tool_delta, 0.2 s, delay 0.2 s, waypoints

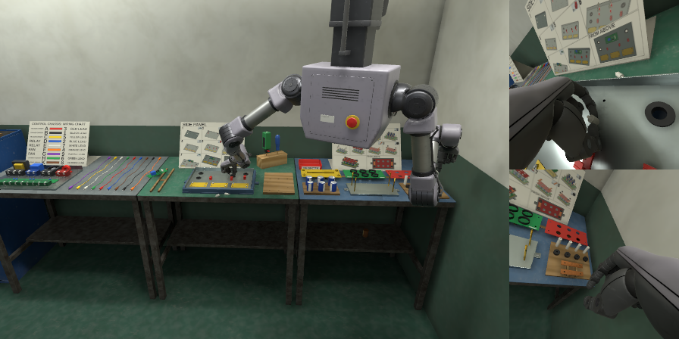R 836 592 1347, 0 100 0, 56 0 83, 3, tips 15 33 124, 22 60 126, 5 43 75, -11 40 66, -27 38 60. L -151 796 1719, -2 100 3, 66 3 -75, 2, tips 13 -34 107, 22 -58 109, 5 -45 63, -12 -42 56, -28 -40 51. Base. Camera 1599, 0 40 92, 100 1 0

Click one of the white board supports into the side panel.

R500500500500499501501t500500500i500500499m500500500r500500500l500500500 L499498471500500500507t499506500i500496499m500500501r500501501l500500501 B500500500
